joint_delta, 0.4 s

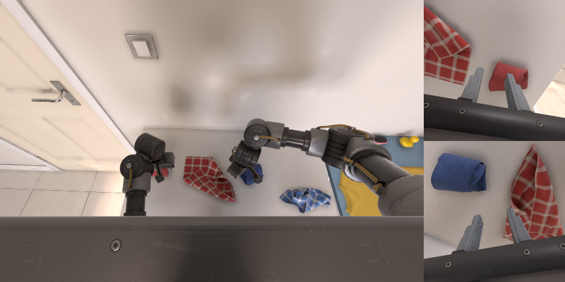R joints 49 19 -86 94 -75 -45 107, 409 -106 870, 12 4 -99, -75 65 -7, 41. L joints 0 -8 5 103 -33 -105 -150, 402 198 882, 0 0 -100, -6 100 0, 37. Torso joints 939. Base. Head 0 60. Camera 117 0 1618, 50 0 -87, 0 -100 0

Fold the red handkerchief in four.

R549405426375545582378497 L507513506496550503599500 B500500500
